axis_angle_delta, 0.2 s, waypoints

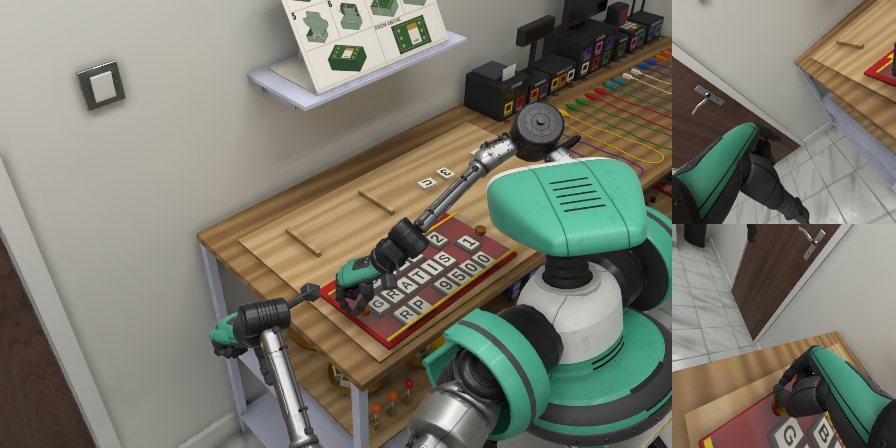R 452 146 893, 0 1 -100, 81 59 1, 0, tips 21 45 121, 15 61 125, 6 43 74, -10 40 66, -22 39 60. L 417 420 980, -1 1 -100, -100 1 1, 72, tips 15 12 123, 15 -106 124, 6 -44 74, -10 -40 66, -21 -39 60. Base. Camera -316 776 1898, 62 -48 -62, -64 -77 -5

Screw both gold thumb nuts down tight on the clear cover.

right position: -0.1 -0.5 0.1; rotation: -0.91 0.23 0.34 0.5; gripper: 2.2; thumb: -1.9 -3.1 0.4; index: 0.0 -0.1 0.1; middle: 0.0 0.0 -0.1; ring: 0.0 0.0 0.0; little: 0.1 0.0 -0.1
left position: 0.0 -0.2 0.1; rotation: 0.96 -0.28 -0.03 0.2; gripper: 7.2; thumb: 0.0 0.0 0.0; index: 0.0 0.0 0.0; middle: 0.0 0.0 0.0; ring: 0.0 0.0 0.0; little: 0.0 0.0 0.0
